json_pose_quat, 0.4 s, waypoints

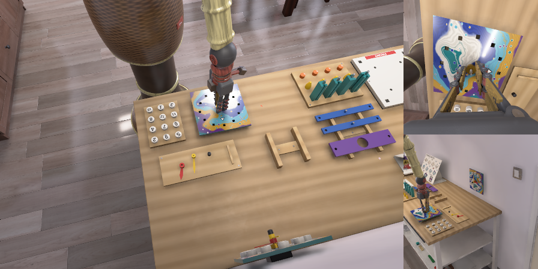R 474 -271 49, 0 -1 -100, 72 -70 0, 25. Base. Camera 617 -806 884, -18 41 -89, 94 34 -3
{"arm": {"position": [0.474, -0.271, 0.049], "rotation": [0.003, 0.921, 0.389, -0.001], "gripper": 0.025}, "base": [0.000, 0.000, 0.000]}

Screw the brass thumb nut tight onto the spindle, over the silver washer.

{"arm": {"position": [0.474, -0.270, 0.049], "rotation": [0.003, 0.922, 0.387, 0.000], "gripper": 0.035}, "base": [0.000, 0.000, 0.001]}
